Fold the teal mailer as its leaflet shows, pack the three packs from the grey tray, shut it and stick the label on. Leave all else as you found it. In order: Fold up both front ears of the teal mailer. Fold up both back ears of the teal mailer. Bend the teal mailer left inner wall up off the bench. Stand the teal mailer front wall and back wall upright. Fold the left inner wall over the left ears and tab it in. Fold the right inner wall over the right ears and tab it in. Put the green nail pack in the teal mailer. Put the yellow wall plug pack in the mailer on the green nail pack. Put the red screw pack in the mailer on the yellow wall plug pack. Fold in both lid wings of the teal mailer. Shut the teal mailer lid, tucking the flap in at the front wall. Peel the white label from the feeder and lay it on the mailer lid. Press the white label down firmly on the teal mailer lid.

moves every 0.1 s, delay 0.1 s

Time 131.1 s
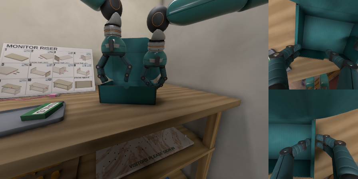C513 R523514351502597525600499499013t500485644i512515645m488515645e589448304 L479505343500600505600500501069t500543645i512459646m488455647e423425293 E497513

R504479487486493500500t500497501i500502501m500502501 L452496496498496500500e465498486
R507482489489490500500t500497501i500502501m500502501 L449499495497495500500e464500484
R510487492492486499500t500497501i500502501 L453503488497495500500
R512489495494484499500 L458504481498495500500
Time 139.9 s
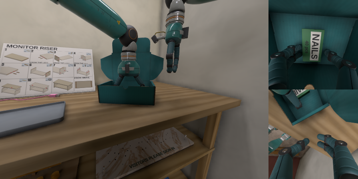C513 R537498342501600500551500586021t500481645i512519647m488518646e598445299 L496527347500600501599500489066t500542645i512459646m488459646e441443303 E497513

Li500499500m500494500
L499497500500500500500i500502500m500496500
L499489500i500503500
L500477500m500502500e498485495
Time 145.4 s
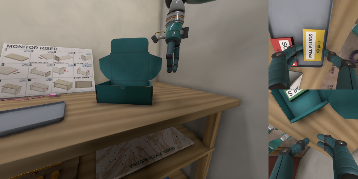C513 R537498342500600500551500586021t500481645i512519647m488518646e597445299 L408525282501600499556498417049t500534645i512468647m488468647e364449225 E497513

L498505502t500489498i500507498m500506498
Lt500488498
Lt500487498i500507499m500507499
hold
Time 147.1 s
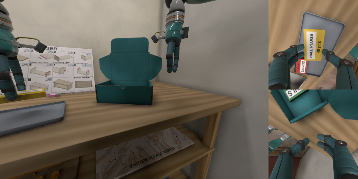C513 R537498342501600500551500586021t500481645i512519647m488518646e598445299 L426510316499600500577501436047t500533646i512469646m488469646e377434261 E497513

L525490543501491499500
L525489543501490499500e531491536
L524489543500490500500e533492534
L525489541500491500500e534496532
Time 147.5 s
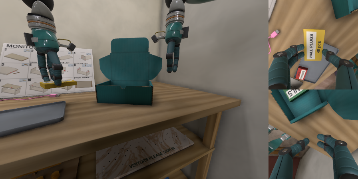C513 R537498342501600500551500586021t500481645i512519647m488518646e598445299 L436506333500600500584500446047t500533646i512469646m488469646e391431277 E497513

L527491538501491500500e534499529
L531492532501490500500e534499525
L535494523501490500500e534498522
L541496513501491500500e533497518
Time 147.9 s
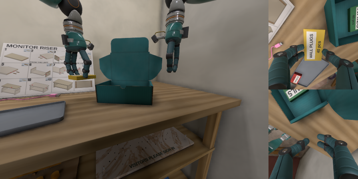C513 R537498342501600500551500586021t500481645i512519647m488518646e598445299 L452503348500600500592500461047t500533646i512469646m488469646e407430289 E497513

L546498505501491500500
L549499500501490500500
L551500498500490499500
L551500497500491499500
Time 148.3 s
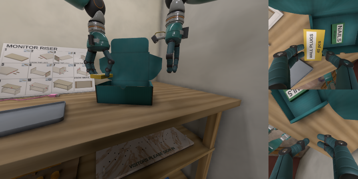C513 R537498342501600500551500586021t500481645i512519647m488518646e598445299 L471502348500600500596500474047t500533646i512469646m488469646e422429295 E497513

L550502497500491500500e538498508
L542508497501492500500
L534517498501493500500
L520529499500496499500
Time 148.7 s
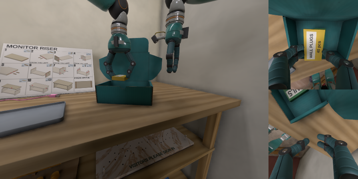C513 R537498342501600500551500586021t500481645i512519647m488518646e598445299 L490506347499600501599501486047t500533646i512469646m488469646e437431299 E497513

L507538500
L501534501
L500523500
L500514500
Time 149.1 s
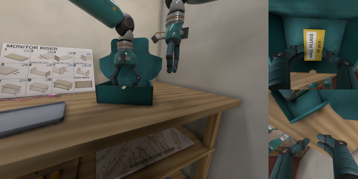C513 R537498342501600500551500586021t500481645i512519647m488518646e598445299 L492520347500600500599500487047t500533646i512469646m488469646e438438301 E497513

L500508500
hold
hold
hold
Lt500495499i500504500m500503500
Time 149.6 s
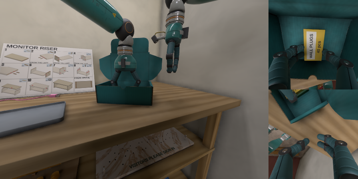C513 R537498342501600500551500586021t500481645i512519647m488518646e598445299 L492522347500600501599500487047t500533646i512469646m488469646e438439302 E497513

Lt500499500i500501500m500501500
Lt500502500i500499500m500499500
Lt500503500i500497500m500497500
Lt500504500i500496500m500496500
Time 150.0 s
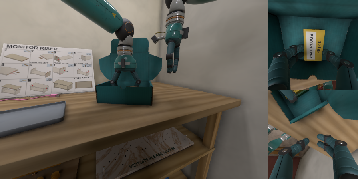C513 R537498342501600500551500586021t500481645i512519647m488518646e598445299 L492522347500600501599500487052t500536646i512466647m488466647e438439302 E497513

Lt500507500i500493500m500492500
hold
Li500495500
L500500500
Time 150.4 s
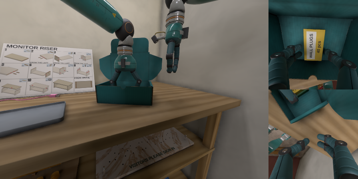C513 R537498342501600500551500586021t500481645i512519647m488518646e598445299 L492522347500600501599500487065t500542646i512460647m488460647e438439302 E497513

hold
L500495499
L500487499
L499477498e501486496
L498471497
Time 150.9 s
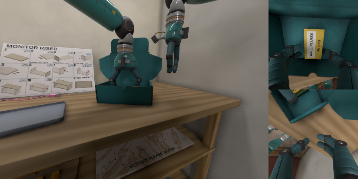C513 R537498342501600500551500586021t500481645i512519647m488518646e598445299 L492518347500600501599500487066t500542646i512459647m488459647e438436301 E497513

L493469497500501500500
L484474498500502500500
L473482501500504500500
L463490503499505501500
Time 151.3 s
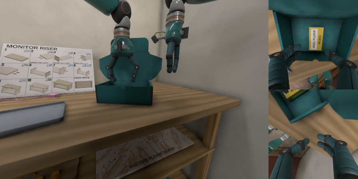C513 R537498342500600500551500586021t500481645i512519647m488518646e598445299 L485505346500600501599500484066t500542646i512459647m488459647e431430297 E497513

L455495504499506501500
L450498504500508500500e464499489
L447499504500508500500e465500488
L448500503500508500500e467503488
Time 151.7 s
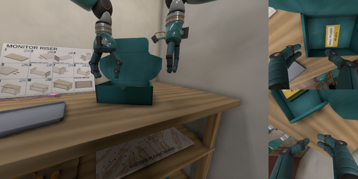C513 R537498342500600500551500586021t500481645i512519647m488518646e598445299 L464504348500600501596500473066t500542646i512459647m488459647e416429293 E497513

L451501498500508500500e467502485
L453501492500509501500
L455501483500509501500
L458504474499510500500
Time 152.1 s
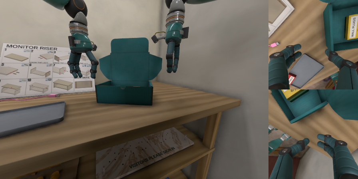C513 R537498342500600500551500586021t500481645i512519647m488518646e598445299 L443505344500600501592500460066t500542646i512459647m488459647e400430285 E497513

L461504468500511500500
L462505465500510501500
L463504464499510501500
L464504464499511500500e470506462
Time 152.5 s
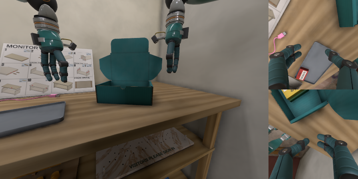C513 R537498342500600500551500586021t500481645i512519647m488518646e598445299 L426506329500600501584501446066t500542646i512459647m488459647e384433269 E497513

L463504463500511500500e471507457
L463505463500511500500
L463505463499511500500
L462505463499510501500
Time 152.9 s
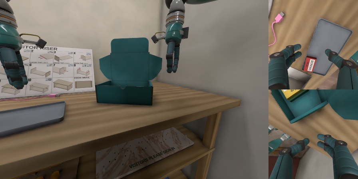C513 R537498342500600500551500586021t500481645i512519647m488518646e598445299 L409508312501600501573500432066t500542646i512459647m488459647e371438249 E497513

L463505464499510501500
L464505464499511500500
L470510470499509500500
L479519479500506501500
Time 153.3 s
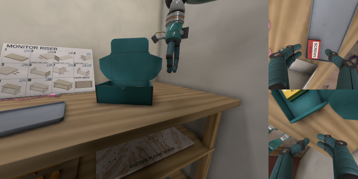C513 R537498342500600500551500586021t500481645i512519647m488518646e598445299 L394511297501600501562500422066t500542646i512459647m488459647e365447229 E497513

L488523489500503501500
L495523496
L499517500
hold
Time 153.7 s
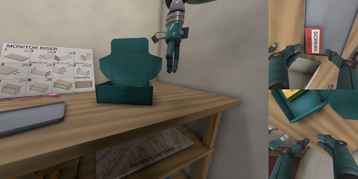C513 R537498342501600500551500586021t500481645i512519647m488518646e598445299 L391520294500600501560501420066t500542646i512459647m488459647e364448226 E497513

L500501500
hold
hold
L501502501500499500500t500499500i500501500m500501500
L501504501500498500500t500495500i500503500m500504500
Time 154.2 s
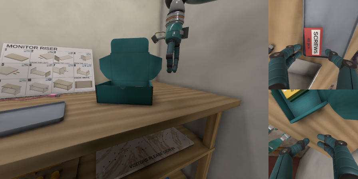C513 R537498342501600500551500586021t500481645i512519647m488518646e598445299 L391521294500600501560501420066t500542646i512459647m488459647e364448226 E497513

L501505501500496500500t500497500m500503500
L501507501500496500500t500497500
L501508501500497500500t500494499i500506499m500505499
L500508501t500498500i500501500m500501500
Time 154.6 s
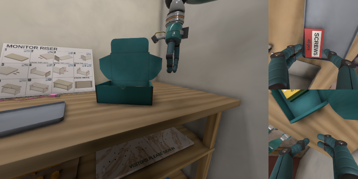C513 R537498342501600500551500586021t500481645i512519647m488518646e598445299 L391524295500600501564501423059t500538646i512462647m488462647e364448228 E497513

L500507500t500495499i500504499m500505499
L500506499t500502500i500500501m500499501
L500506499i500500501
Lt500503501i500499501
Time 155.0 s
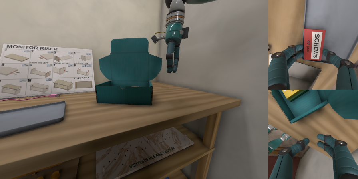C513 R537498342500600500551500586021t500481645i512519647m488518646e598445299 L391525295499600502565502424054t500536645i512464647m488465645e364448228 E497513

Lt500501500i500500499
Li500500499m500498502
Lt500496500i500505500m500503502
L500504499t500490500i500505500m500504501
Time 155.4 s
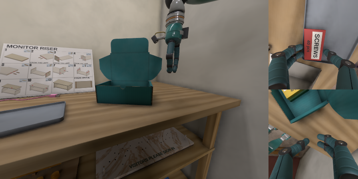C513 R537498342500600500551500586021t500481645i512519647m488518646e598445299 L391525295498600502565503424052t500535645i512466647m488465646e364448228 E497513

L500503499t500495500i500505500m500504501
L500502499t500501500i500501500m500504501
hold
Lm500504501
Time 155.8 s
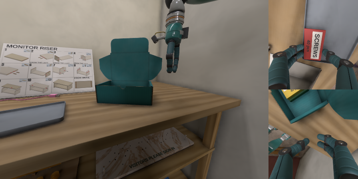C513 R537498342501600500551500586021t500481645i512519647m488518646e598445299 L391525295499600502565502424051t500535646i512467647m488466646e364448228 E497513

Lm500505501
hold
Lt500499500m500500501
Lt500495499i500504499m500503499
Lt500490498i500507499m500507499
Lt500489498i500509499m500509499
Lt500492499i500508499m500508500
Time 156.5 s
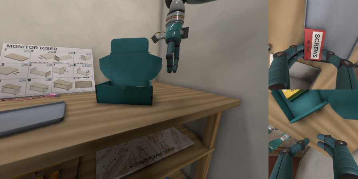C513 R537498342501600500551500586021t500481645i512519647m488518646e598445299 L391525295499600502565502424048t500532645i512468647m488467646e364448228 E497513

L501502498t500492498i500509498m500509499
R499499501500496500500 L501496498
R499497501500491500500 L502489500
R499496502500487500500 L507482508499498499500m500507499
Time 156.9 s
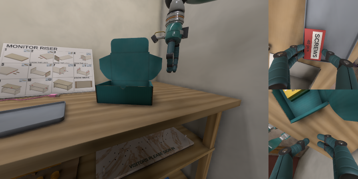C513 R537497343500600500545500589021t500481645i512519647m488518646e597445299 L392522295499600501565501424042t500530645i512471646m488470646e364448227 E497513

R499496502500483500500 L515481516499496499500t500492498i500507499m500506499
R498496503500482500500 L525484525500494500500t500491498
R498495503500482500500 L532487533500492500500i500508499m500507499
R498494503500482500500 L535488536500492500500e516479547
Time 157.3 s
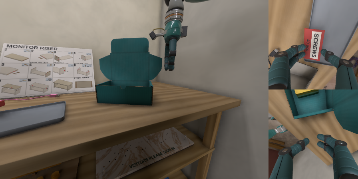C513 R536495344500600500520500598021t500481645i512519647m488518646e596445300 L402515305500600500571500430041t500529645i512471646m488470646e367443241 E497513

R499495503500483500500 L535489535501492500500
R498495502500483500500 L535488535501491500500
R498495502500482500500 L535490534500491499500
R498495503500482500500 L535489535500492499500
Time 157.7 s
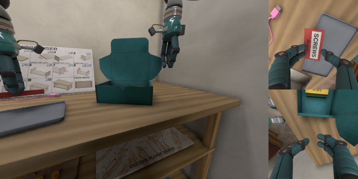C513 R535493345500600501493499600021t500481645i512519647m488518646e595445301 L417511321500600500580500440041t500529645i512471647m488470646e377435261 E497513

R498495503499483500500e495496501 L535489535501492500500e530488538
R498495502499482499500 L535489535501491500500e533488536
R499495503500482500500 L534489534501491500500e534491533
R499495503500482500500 L535489534500492500500e535495531
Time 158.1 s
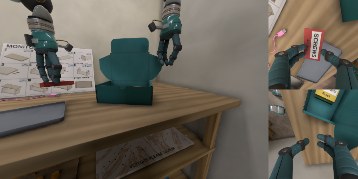C513 R535490346500600500463500593021t500481645i512519647m488518646e593444301 L434505338500600500588500453041t500529645i512472647m488471646e392430277 E497513

R499495503500483500500 L537490531500492499500e536497529
R499495503500483500500 L539492524501492499500
R500495503500482500500 L542494518501492500500
R501495503500482500500 L545496510501491500500
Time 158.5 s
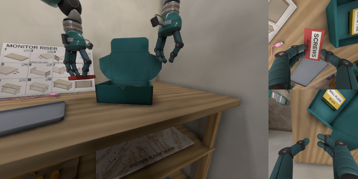C513 R534488348500600500442500581021t500481645i512519647m488518646e592444302 L450502348500600500593500463041t500529645i512472647m488471646e407429289 E497513

R502495503500482500500 L548498503500491500500
R501496503500483500500 L549499499500492500500e534495512
R501496503500483500500 L550500498501492500500e536495511
R501495503500482500500 L550500497501491499500e536497510
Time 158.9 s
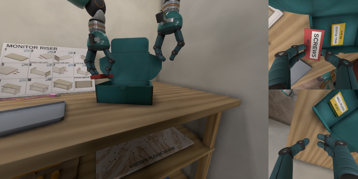C513 R535486349500600500420500560021t500481645i512519647m488518646e591444302 L474502348499600500597501477041t500529645i512472647m488471646e423428295 E497513

R501495504500482500500 L550501497500492499500
R500495504500482500500 L543507498500493500500
R500496503500482500500 L534516498500494500500
R501496503500483500500 L519526499
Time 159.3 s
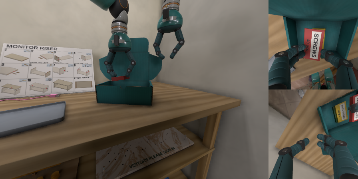C513 R535484351500600501408500538021t500481645i512519647m488518646e590444303 L490505347499600500599501487041t500529645i512472647m488471646e438430298 E497513

R501495503500483500500 L506532500
R500495504500482500500 L500527500
R500495504500483500500 L500516500
R501496502500486500500 L500508500
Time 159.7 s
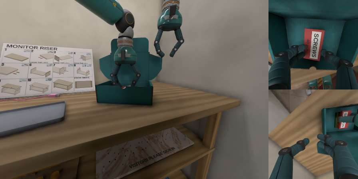C513 R536482352500600501401500513021t500481645i512519647m488518646e589444303 L492516347500600500599500487041t500529645i512471647m488471646e439435301 E497513

R501497501500489500500e499495499 L500504500
R500499501500494500500
R500500501
hold
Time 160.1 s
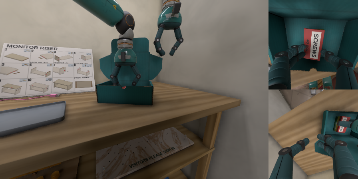C513 R536481353499600501400499502021t500481645i512519647m488518646e588443303 L492516347499600501599501487041t500529645i512471647m488471646e439435301 E497513

hold
L500500500500500500500
hold
hold
hold
L500500500
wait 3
R500500500500499500500
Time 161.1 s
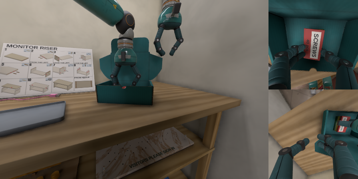C513 R536481353500600501400499503021t500481645i512519647m488518646e588443303 L492516347499600501599501487041t500529645i512472647m488471646e439435301 E497513

R500499501500495500500 Lt500496499i500503499m500503499
R500498502500491500500 Lt500501500i500499500m500499500
R501497502500487500500 L499500499t500502500i500498500m500498500
R501496503500484499500 L498498498t500503500i500497500m500497500
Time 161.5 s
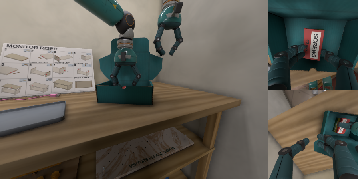C513 R536480353499600501401499490021t500481645i512519647m488518646e588443303 L492516347499600501599501487043t500530645i512471647m488470646e439435301 E497513

R501495503499483499500 L494496495t500504500i500496500m500496500
R500495503499483500500e495493500 L489494491t500506500i500493500m500495500
R500495503500482500500e498490497 L486496488t500505501m500496500
R501495503500482500500e498493498 L487499487t500504501m500497500
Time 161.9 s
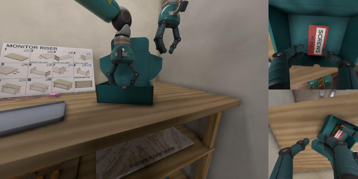C513 R536478355500600500407500463021t500481645i512519647m488518646e586440303 L488514343499600501599501487054t500536645i512465647m488465646e434432299 E497513

R501496504500483500500 L491500487
R501496504500483500500 L495499487
R501496503500483500500 L498500488
R501495503500482500500 L499498490
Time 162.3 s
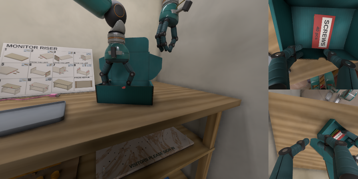C513 R537476356500600500420500440021t500481645i512519647m488518646e585439303 L485514338499600501599501487057t500538646i512463647m488464646e429429297 E497513

R501496503500482500500 L499491494
R501496503500483500500 L497483499m500499500
R501495503500483500500e496492499 L490481504500502500500
R501495504500483500500e496490498 L480483508500504500500
